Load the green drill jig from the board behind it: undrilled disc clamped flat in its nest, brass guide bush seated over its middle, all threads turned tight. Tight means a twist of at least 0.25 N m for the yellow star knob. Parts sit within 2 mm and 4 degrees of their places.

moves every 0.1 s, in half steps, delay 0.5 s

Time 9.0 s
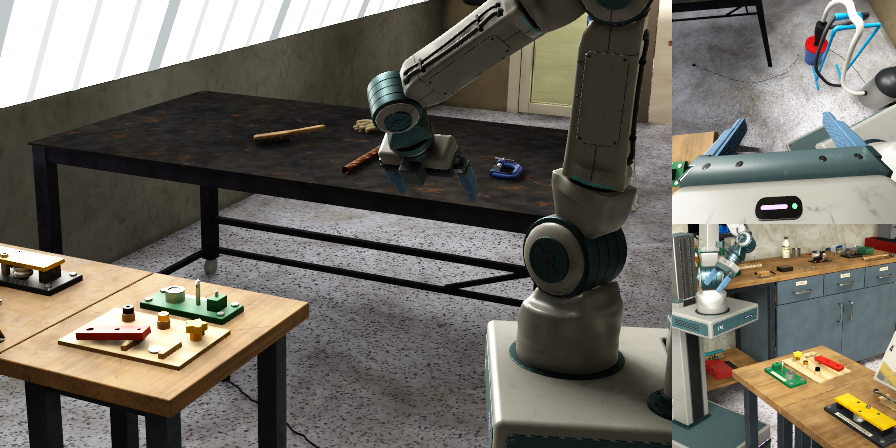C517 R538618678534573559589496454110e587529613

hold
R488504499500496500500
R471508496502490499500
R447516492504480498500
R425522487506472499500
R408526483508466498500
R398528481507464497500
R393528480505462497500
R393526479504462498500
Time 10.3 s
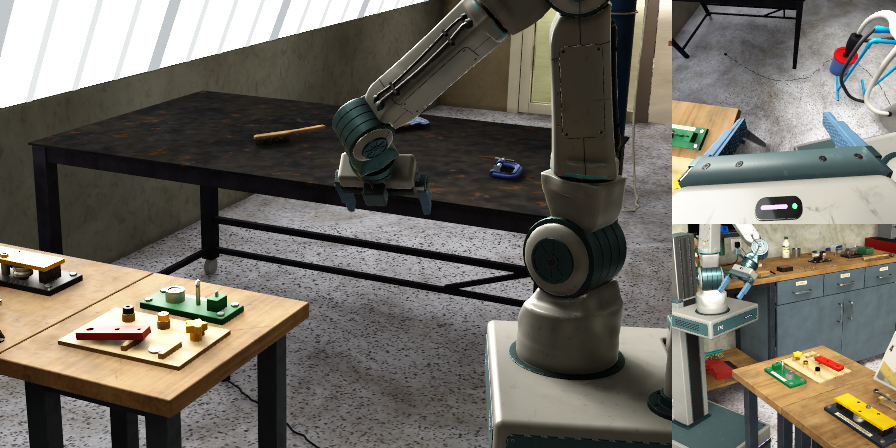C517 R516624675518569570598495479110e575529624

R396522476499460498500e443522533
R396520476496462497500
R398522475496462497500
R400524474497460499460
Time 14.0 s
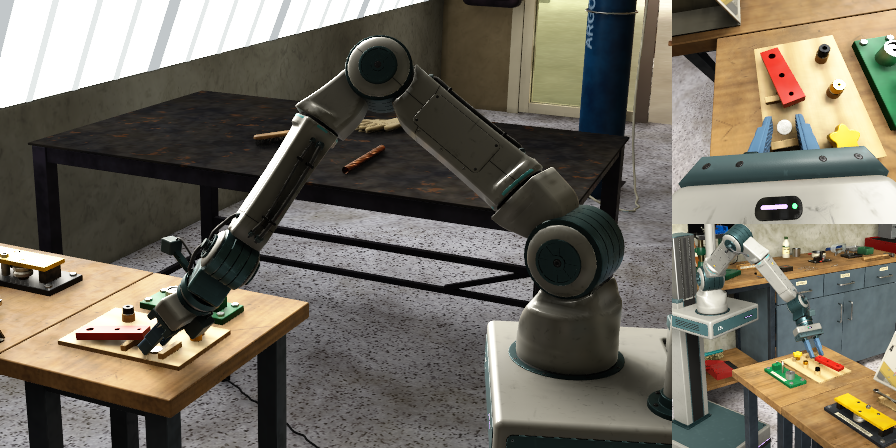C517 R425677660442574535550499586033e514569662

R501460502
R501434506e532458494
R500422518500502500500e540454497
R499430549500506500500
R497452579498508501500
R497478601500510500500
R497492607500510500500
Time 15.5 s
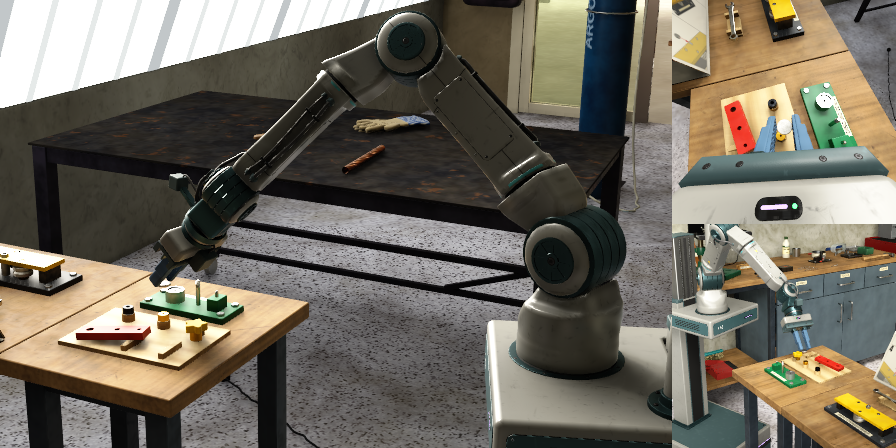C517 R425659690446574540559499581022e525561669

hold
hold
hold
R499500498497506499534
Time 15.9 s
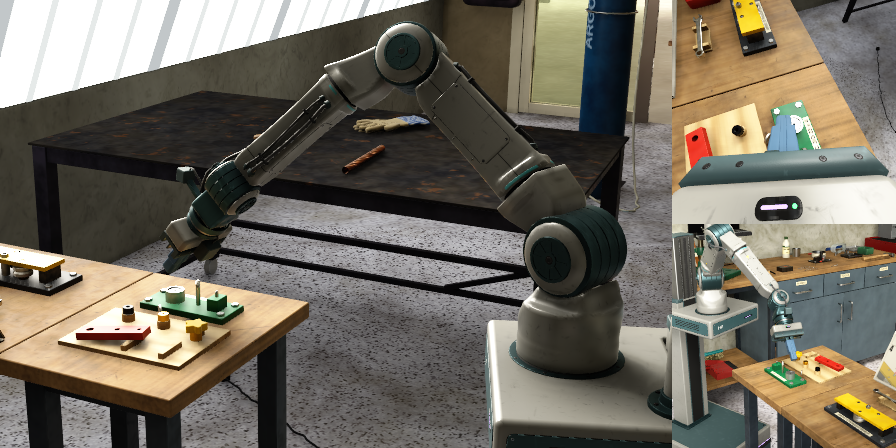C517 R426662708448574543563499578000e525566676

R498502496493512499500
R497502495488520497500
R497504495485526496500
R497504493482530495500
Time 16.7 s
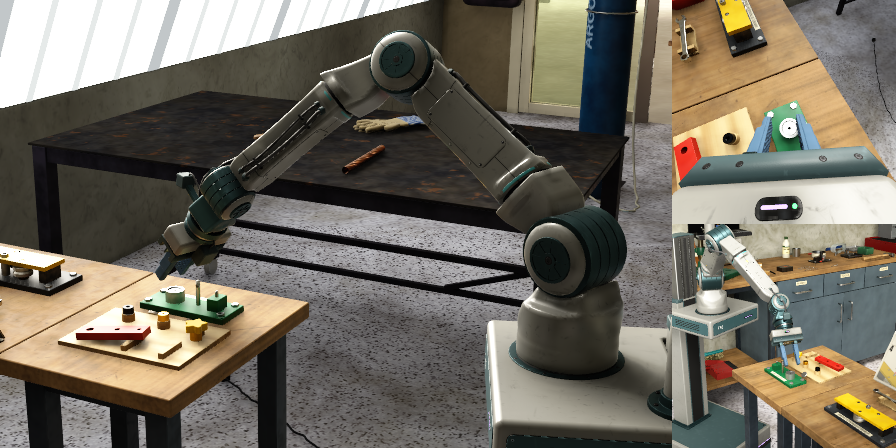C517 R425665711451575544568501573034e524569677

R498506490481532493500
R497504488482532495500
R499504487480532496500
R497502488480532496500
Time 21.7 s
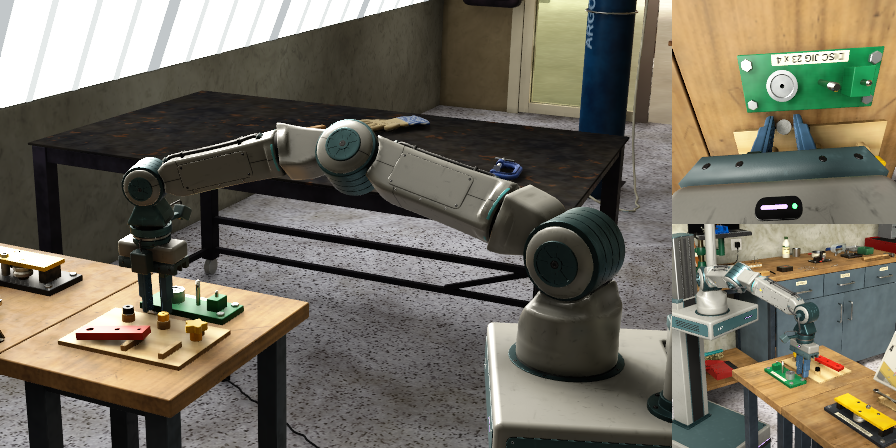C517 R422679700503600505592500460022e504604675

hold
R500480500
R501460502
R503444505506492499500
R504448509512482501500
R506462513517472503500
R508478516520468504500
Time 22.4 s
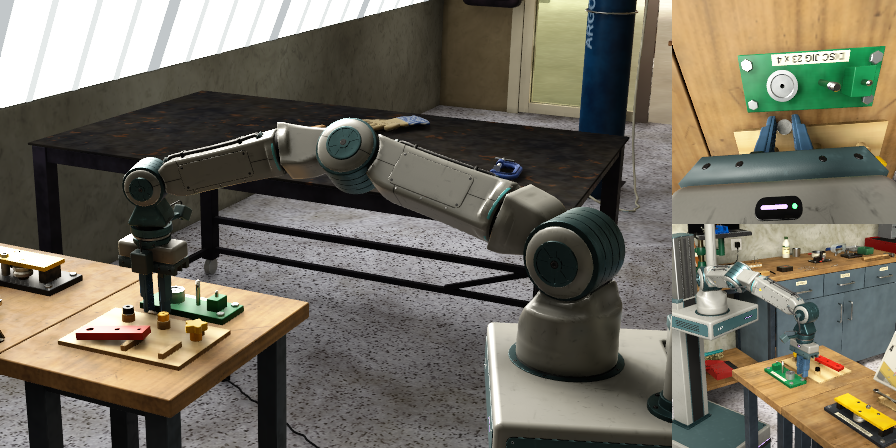C517 R422679700502600506592500460022e504603675

R506488517521466503500
R505492515521466503500
R505494515521466503500
R508496516521466503500
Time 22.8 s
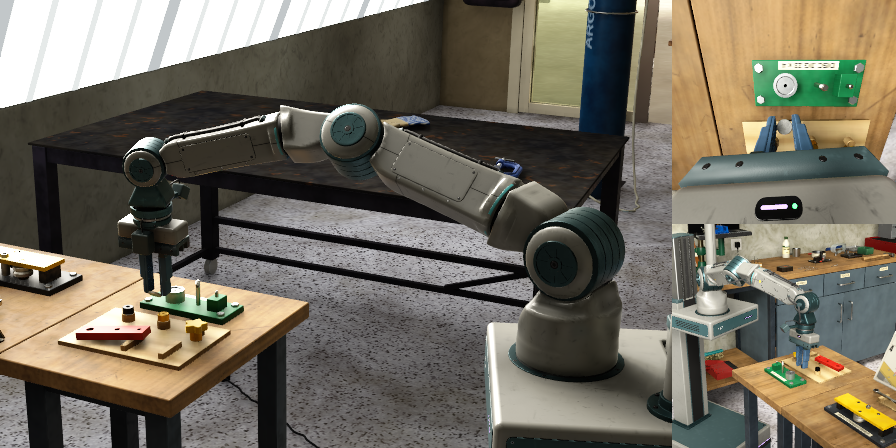C517 R422669701501599511594503467022e505597674

R505498515521466503500
R505498515521468503500e519468509
R504498514521468503500
R504498514520466504500
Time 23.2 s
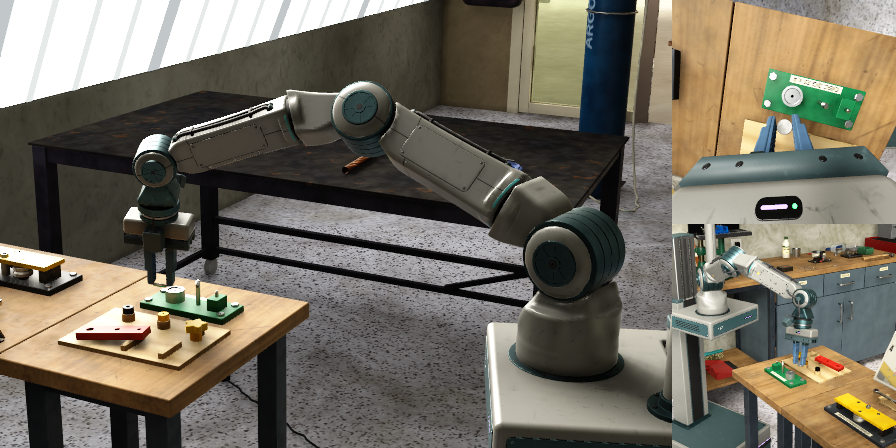C517 R423667704495597525599507491022e509588675

R504502514521466503500
R504498514521466503500
R504500514521466503500
R504498514520468504500
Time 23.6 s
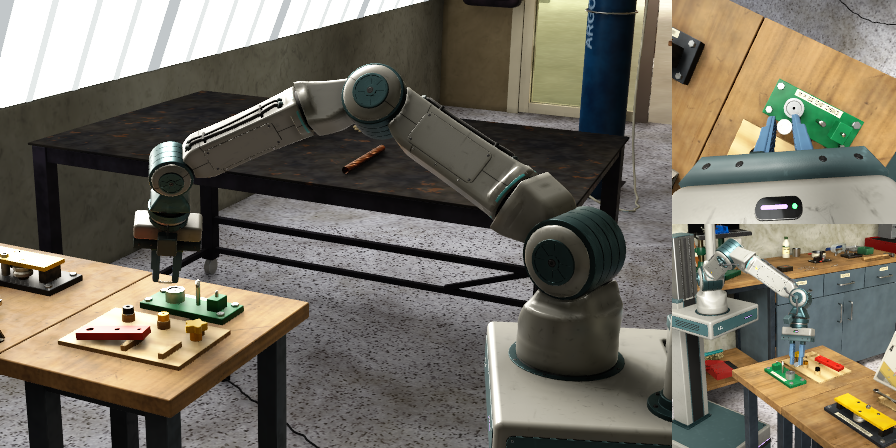C517 R424666707486592537598509515022e513582676

R504502514520468504500
R503504512520470504500
R504512509517476503500
R503514505512482501500
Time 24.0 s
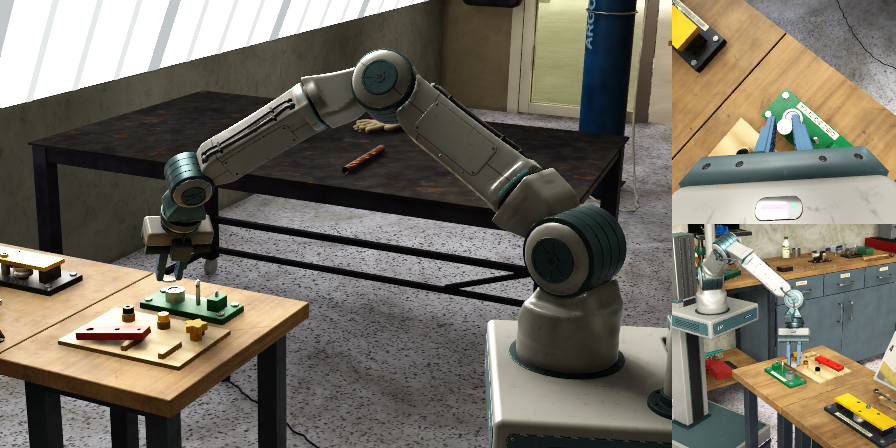C517 R425666710476586544593507537022e517576676

R501512502
hold
hold
hold
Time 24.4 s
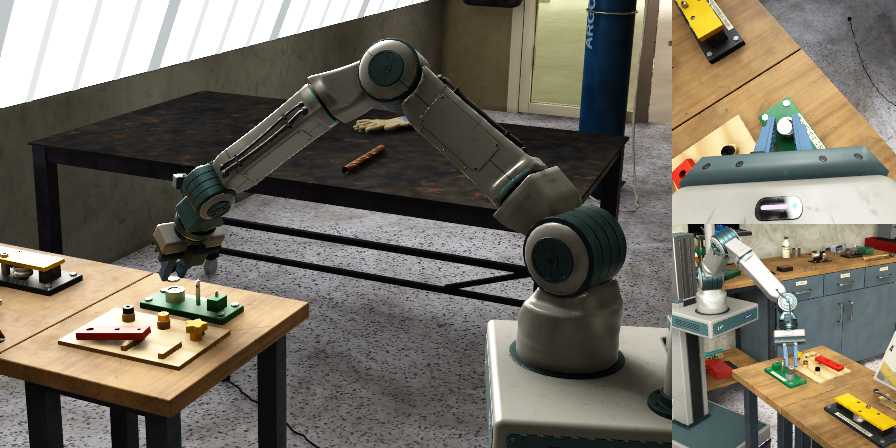C517 R426667712463578550581501559022e520571675

R500506500
R500512500
R500514500
R500510500501498502500
hold
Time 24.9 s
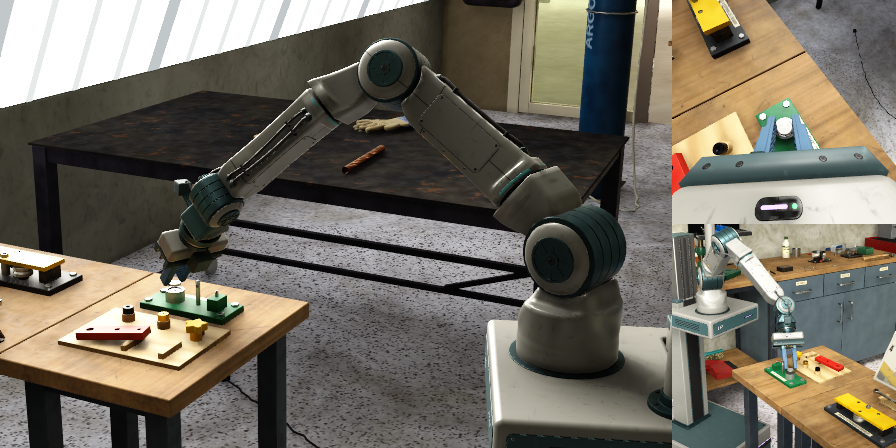C517 R426669713460577550577499563022e519571674

R500502500500500500500
hold
hold
hold
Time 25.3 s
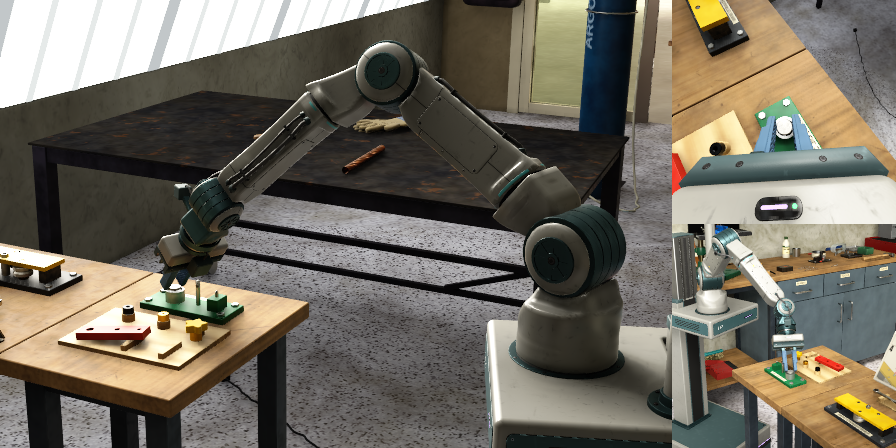C517 R426671713460577550577499563022e519572674

R503502501
R503502501500500500510
R503502501500500500508
hold
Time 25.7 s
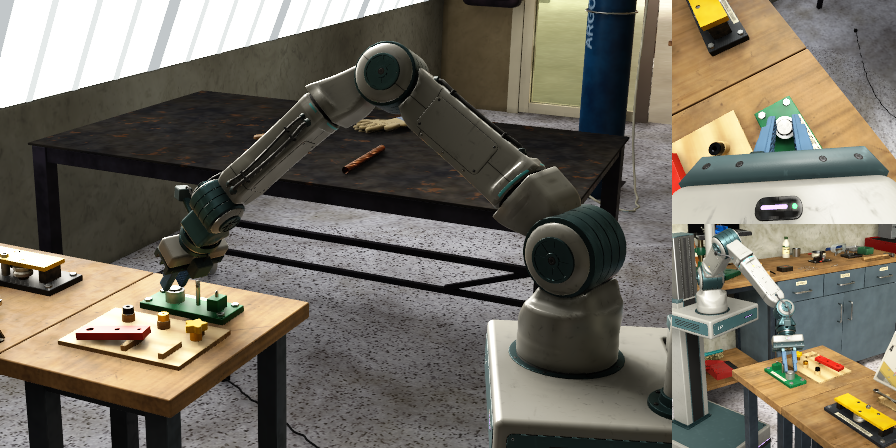C517 R426671713459576550577499564022e518572674

hold
hold
hold
R500480500e511494504
R498460496500498500515e519482502
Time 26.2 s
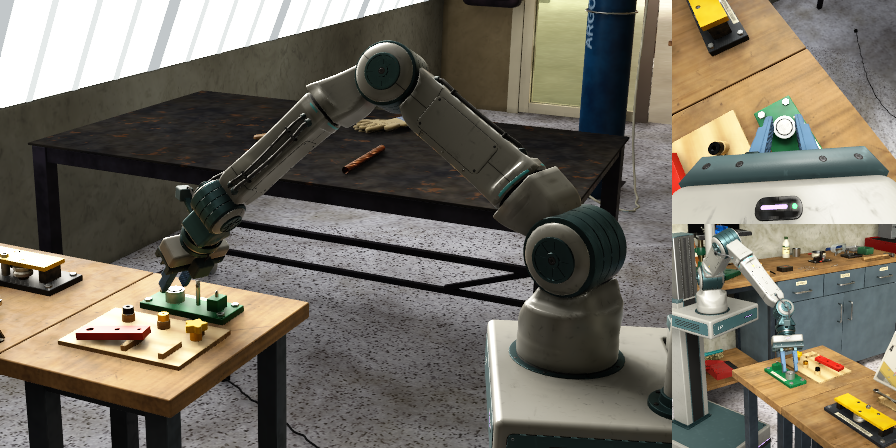C517 R426671713459576550577499564030e519572674

R490440478500490500500
R481444454500480500500
R469462430500470500500
R465486417498462501500
R464498409497458499500
R464500409497458499500e496504500
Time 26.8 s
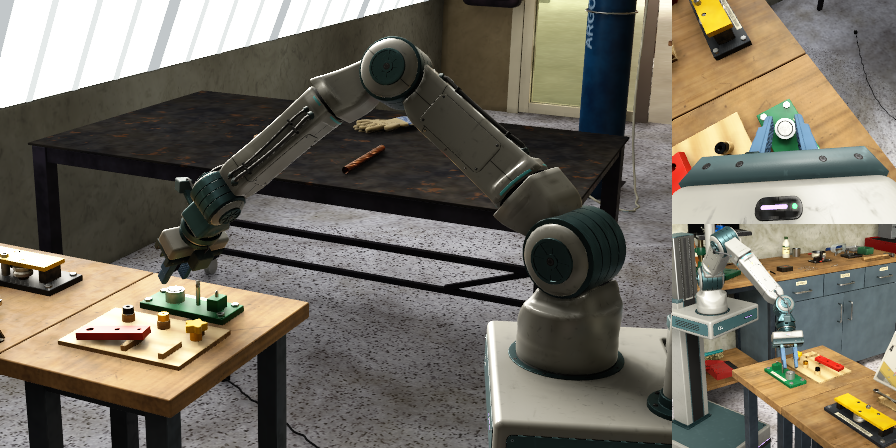C517 R426666712458576550576499565044e520570674

R465500406498460501500e494508501
R466504408498460501500e490512502
R466512410498460501500e486518502
R468520418498464501500e480526505
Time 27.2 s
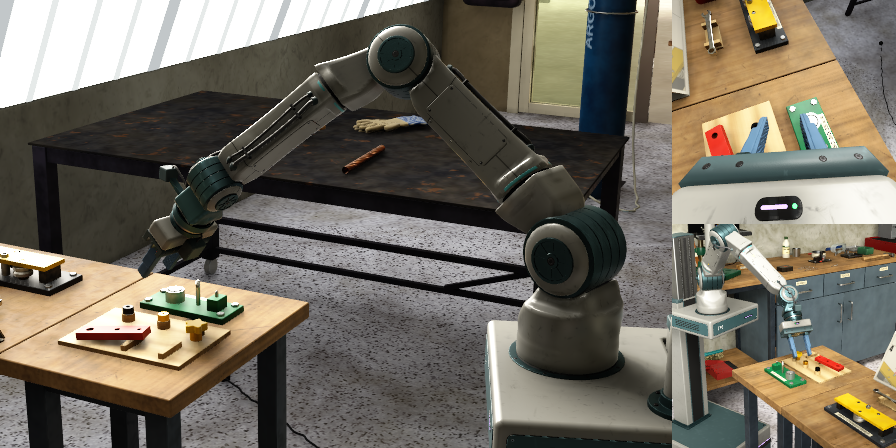C517 R420660698449576539561500580045e523566672

R478536444498474501500
R488540470500486500500
R498530490
hold
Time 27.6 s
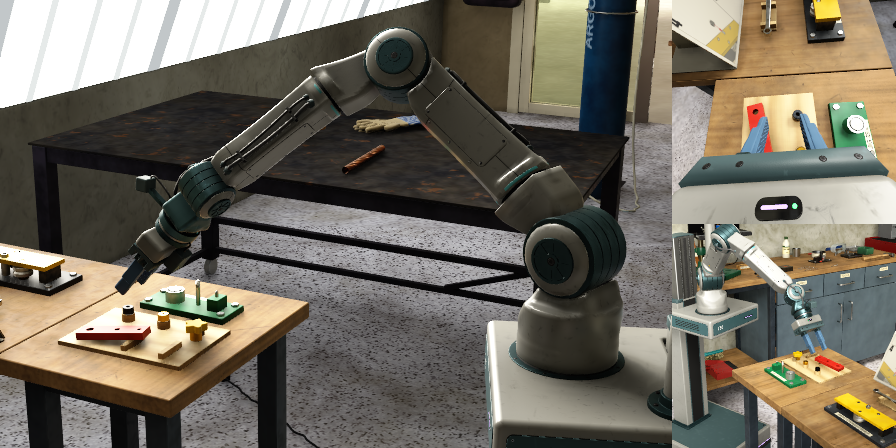C517 R413660682441577525539500592045e521567671

R502502499
hold
hold
R496514500
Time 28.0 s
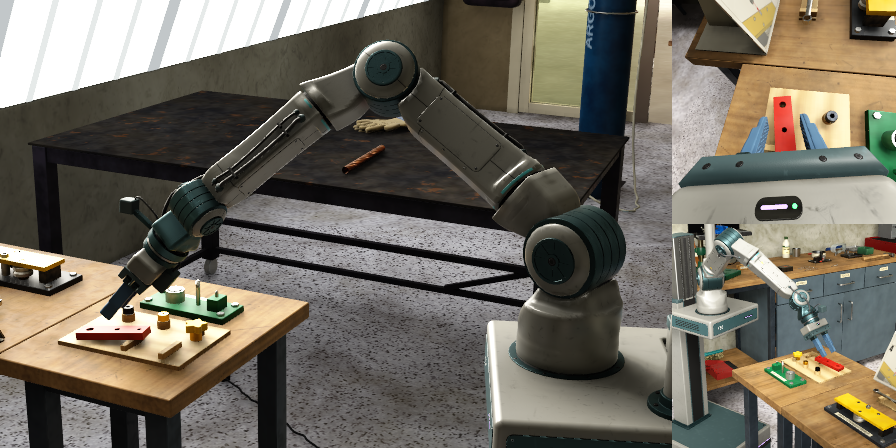C517 R408667670437577513521501598045e517572672

R492530502499500503500
R492540502
R496536502
R500520500
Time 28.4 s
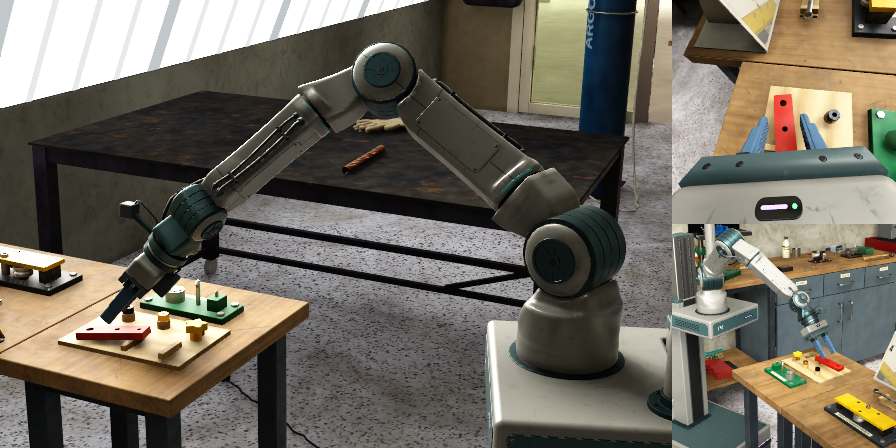C517 R408668670437577513521501598045e516573672

R500508500
hold
R500500500500500500476
R500500500
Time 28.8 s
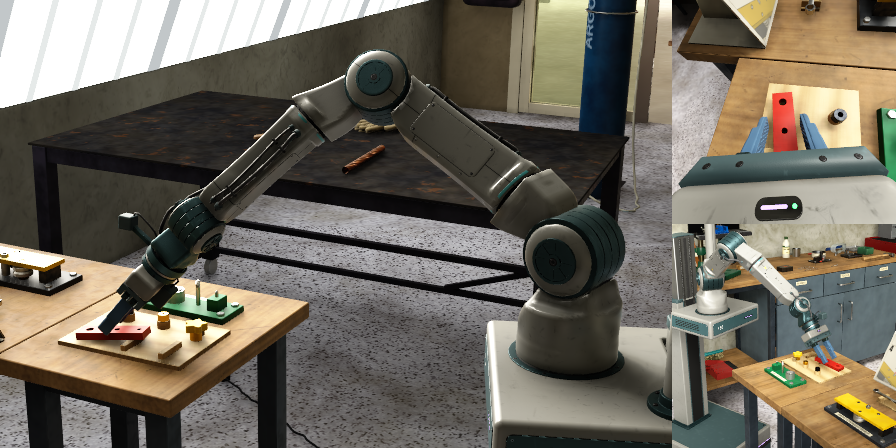C517 R407674670437576512521502598045e514575671

hold
hold
hold
hold
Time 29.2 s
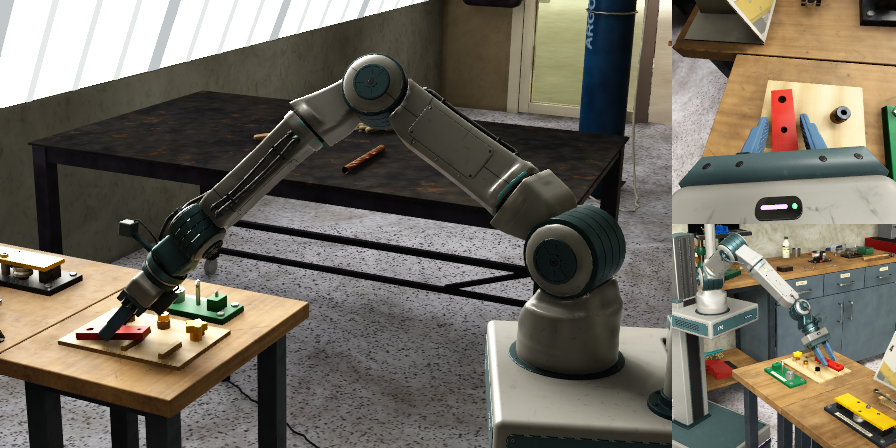C517 R407676670436576512521501598045e513577671

R500482500
R501462502e514482502
R506434508e527466505
R517422518501504502500e537458509
R532432545502508504500e545450507
R549458567503512505500e547454507
R558480586503514507500e544460510
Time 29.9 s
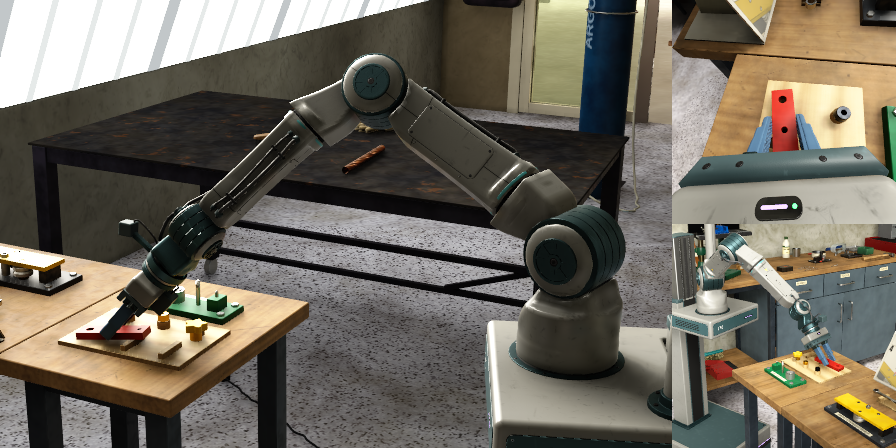C517 R407676670437576512521501598034e513576671

R560492586503516507500e544472519
R562498586503516505500e546484532
R562500586503514505500e552494544
R560500585503514505500
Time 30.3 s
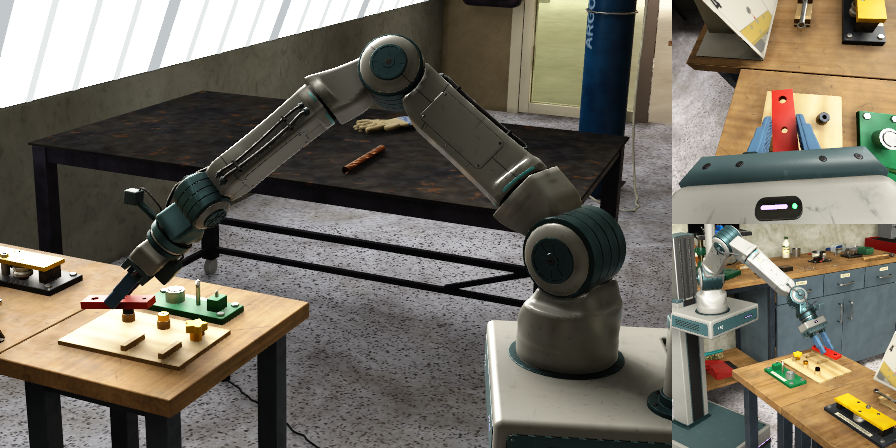C517 R410662674436576515524501597034e520569672

R556502577503514505500
R542510557503510505500
R526516536502506504500
R512514516
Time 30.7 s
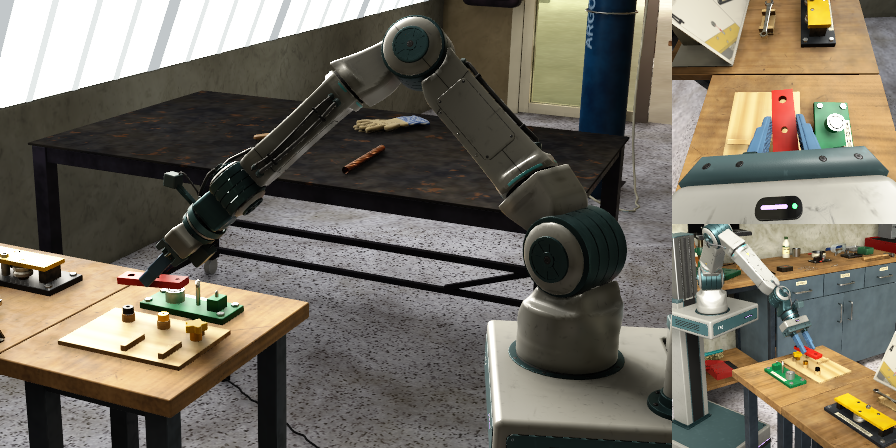C517 R422660691435572523533500594034e530563676

hold
hold
hold
hold
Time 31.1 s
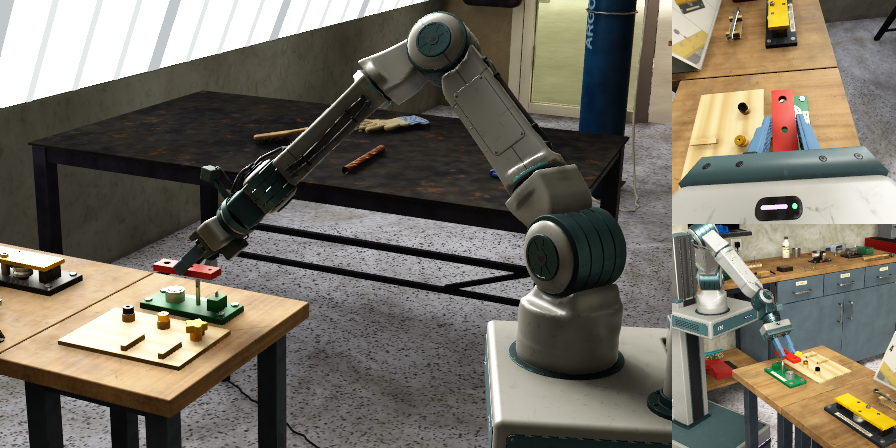C517 R434661706435570530542500591034e539563685

R500502500
R500508500
R500516500
R500520500
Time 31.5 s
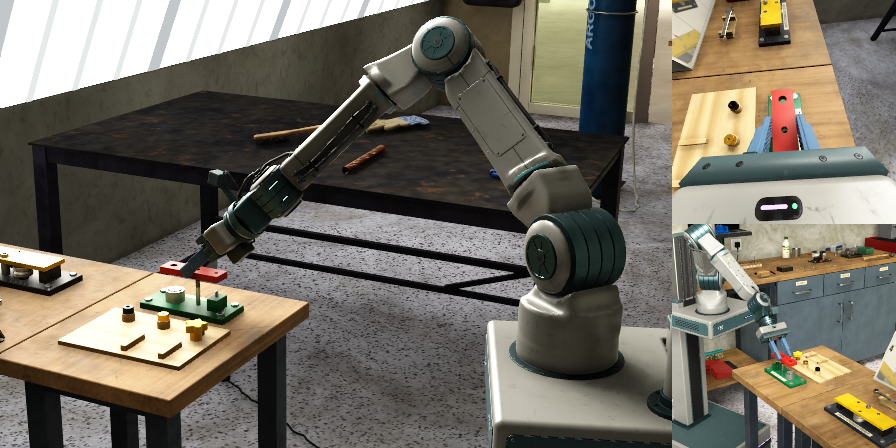C517 R435663708435569531543500590034e540565688

R502520499
R500522500
R503520501
R502518499
R500512500
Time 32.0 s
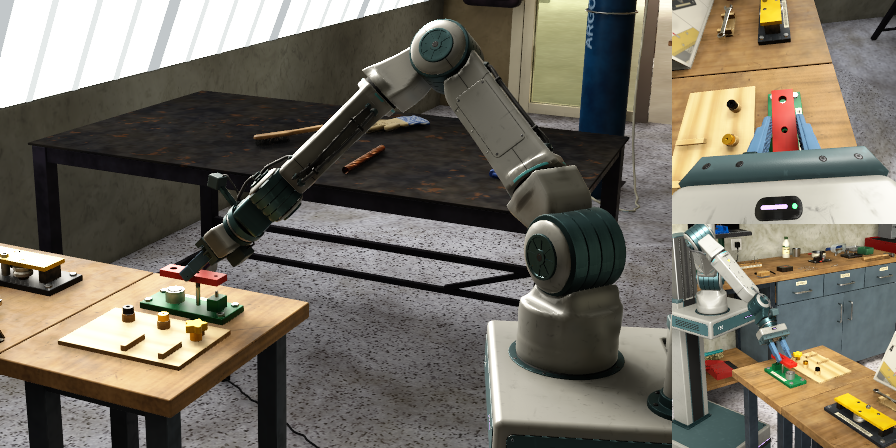C517 R435664708435569531543500590034e540567689

hold
hold
hold
R500502500499500498511
